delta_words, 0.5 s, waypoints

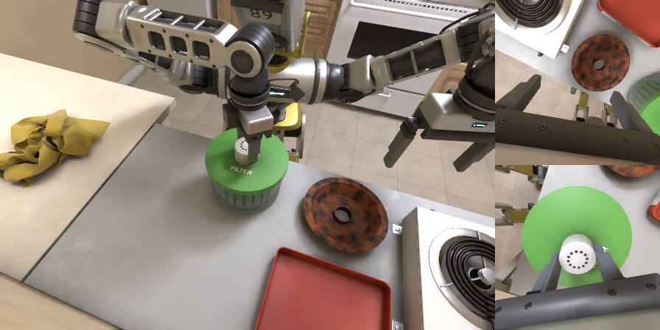R 9 407 361, 0 100 -1, 36 -1 -93, 52. L 311 336 272, 0 100 0, -100 0 6, 110. Base. Camera 1415, 2 79 61, 100 -2 0

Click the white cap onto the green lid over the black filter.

R up 10 near 2 tipaway 1 close 12 L near 1 tipaway 0
